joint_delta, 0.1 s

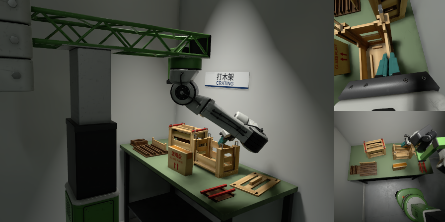R joints 47 57 -89 96 -96 67 -47, 773 196 953, 0 62 -79, 100 0 1, 8. Torso joints 496. Base. Camera -311 -879 1355, 53 84 -14, 85 -53 3

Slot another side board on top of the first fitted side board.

R500500500500500500500512 B500500500
